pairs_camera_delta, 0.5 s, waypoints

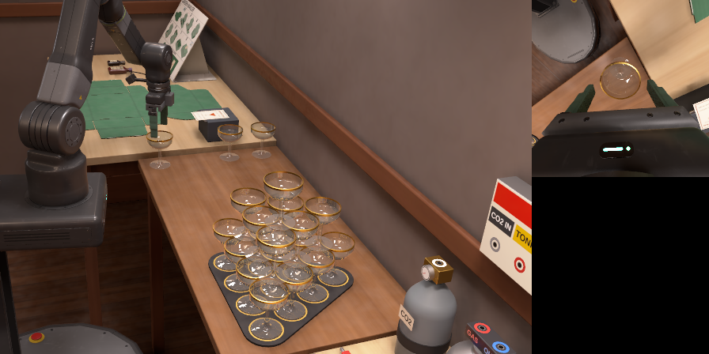R -328 -154 1975, -6 89 45, 14 -44 89, 96. Base. Camera 908, 6 -89 -45

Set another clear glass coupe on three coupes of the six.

position x=-2 y=+25 z=+12 | base forward=+0 left=+0 turn_left=+0.0
